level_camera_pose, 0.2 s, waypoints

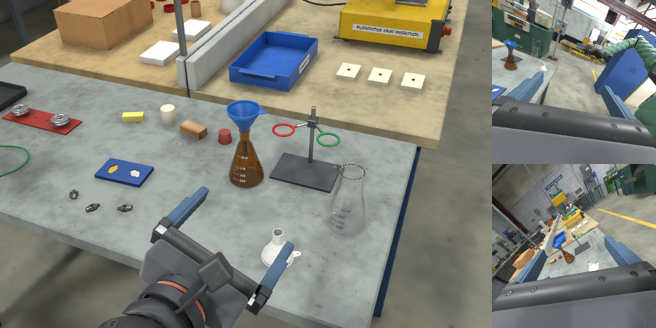R -19 402 397, 46 7 89, 82 34 -45, 110. L -627 380 670, 92 7 -37, -36 -15 -92, 110. Camera 1585, -2 62 79, 100 3 0
R495601349546507589582534455110 L343595417592507463464485408110

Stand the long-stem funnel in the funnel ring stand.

R494601361546507589582534455110 L343595417593507463464485408110
